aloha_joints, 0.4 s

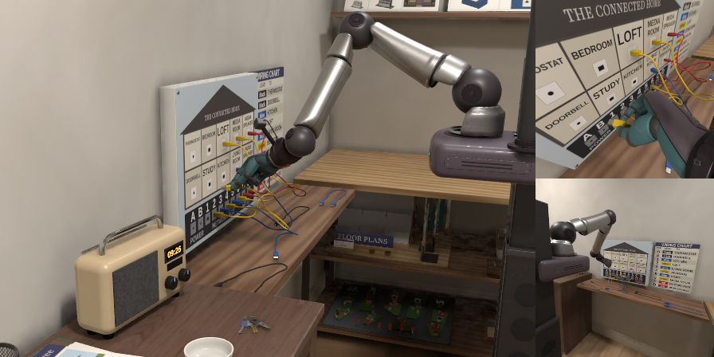R joints 11 66 39 100 46 -61 11, 659 112 214, 61 32 -72, 47 -88 1, 1, tips 15 36 124, 16 59 125, 7 45 63, -10 43 56, -22 42 51. Torso joints 866. Base. Camera 57 1600 624, 31 -92 -24, -95 -32 1
[0.195, 1.149, 0.676, 1.752, 0.800, -1.058, 0.201, 0.01, 0.015, 0.036, 0.124, 0.016, 0.059, 0.125, 0.007, 0.045, 0.063, -0.010, 0.043, 0.056, -0.022, 0.042, 0.051, 0.866, 0.000, 0.000, 0.000]

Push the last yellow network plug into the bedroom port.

[0.130, 1.058, 0.745, 1.657, 1.176, -1.285, 0.138, 0.00, 0.019, 0.066, 0.110, 0.022, 0.029, 0.110, 0.007, 0.045, 0.063, -0.010, 0.043, 0.056, -0.021, 0.041, 0.052, 0.866, 0.000, 0.000, 0.000]
